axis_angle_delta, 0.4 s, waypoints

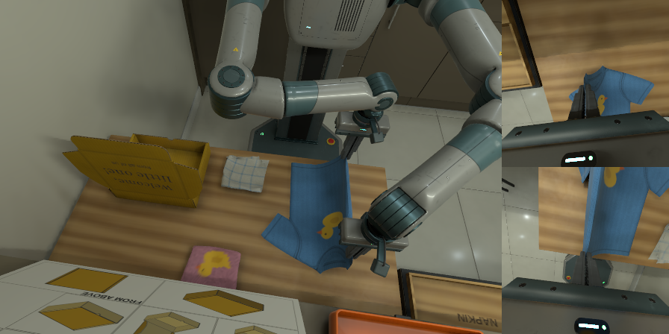R 445 94 99, 0 0 -100, 1 -100 0, 3. L 748 98 98, 0 0 -100, 1 -100 0, 4. Base. Camera 979 -135 835, -52 -6 -85, -13 99 1

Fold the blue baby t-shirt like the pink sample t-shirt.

right position: 0.0 -0.8 4.9; rotation: -0.34 0.65 -0.68 0.2; gripper: 0.0
left position: 0.0 -0.8 4.9; rotation: 0.53 0.84 -0.07 0.1; gripper: 0.0
base: 0.0 0.0 0.0
